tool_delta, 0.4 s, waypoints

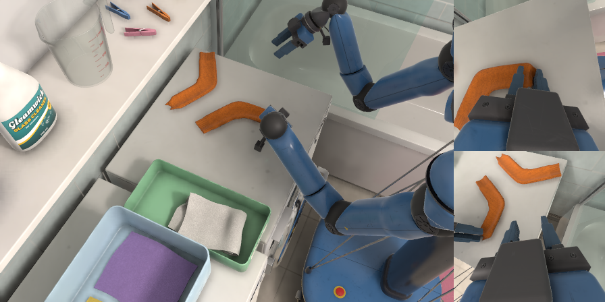R 166 997 1027, -69 72 -5, -7 0 100, 47. L 161 1112 821, 16 74 66, 72 37 -59, 24. Base. Camera 1995, 0 85 53, 100 0 0

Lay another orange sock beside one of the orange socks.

R517501520494500506497 L519511470500500500503 B500500500
